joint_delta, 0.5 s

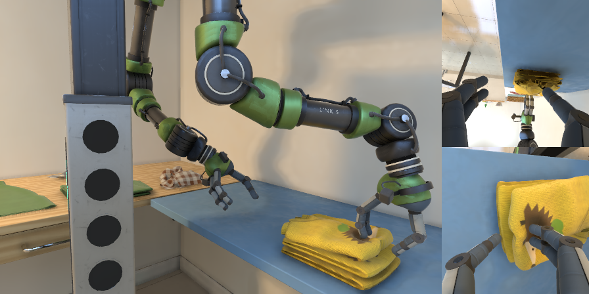R joints 24 -5 87 -21 -68 -122, 391 -363 878, -6 27 -96, -22 94 27, 45, tips 0 -32 145, 12 31 147, -12 30 146. L joints -77 -29 94 -72 -43 -23, 225 -74 909, 18 -74 -64, 97 24 0, 90, tips 0 54 145, 12 -53 147, -12 -52 147. Torso joints 833. Base. Camera -178 -701 1133, 48 87 -12, 88 -48 2

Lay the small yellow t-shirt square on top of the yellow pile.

R498495539497470491501t500499500i500500500m500501500 L500500500500500500501t500500500i500500500m500500500 B500500500
